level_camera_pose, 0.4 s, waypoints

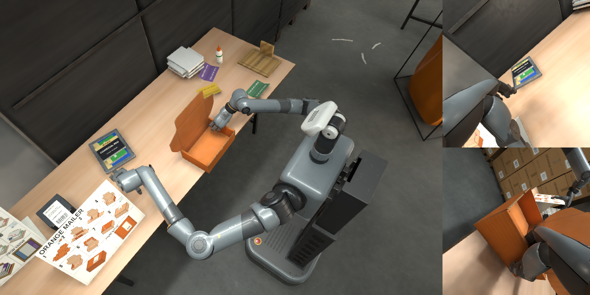R -70 1305 910, -37 89 26, -57 0 -82, 4, tips 16 37 123, 24 57 124, 6 58 124, -14 59 121. L -447 1186 536, 0 100 0, 76 0 -65, 96, tips 17 19 118, 29 -110 122, 6 -113 122, -19 -113 118. Base. Camera 2237, -3 86 51, 100 4 0
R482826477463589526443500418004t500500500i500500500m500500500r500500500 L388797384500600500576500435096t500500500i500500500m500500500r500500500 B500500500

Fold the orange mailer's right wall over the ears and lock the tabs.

R483827478463589526443500418000t503517494i499489496m500497498r500497499 L388797384500600500575500434096i501496498r500501501 B528500494
